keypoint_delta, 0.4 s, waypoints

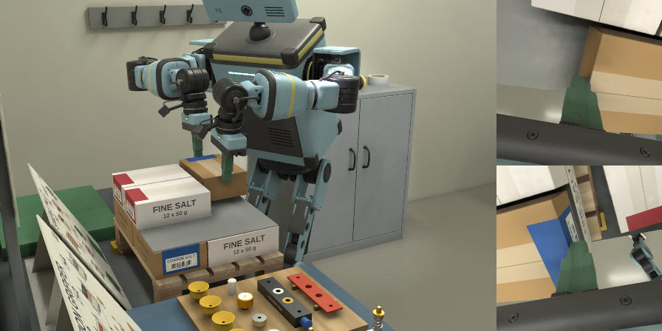R -142 458 1476, 5 99 -12, -41 13 90, 0. L -57 457 1304, -6 99 9, -42 -11 90, 0. Base. Camera 1453, 0 31 95, 100 1 0

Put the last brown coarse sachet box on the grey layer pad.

R498509496504498494504500494 L492510504496499510499501502 B500499500
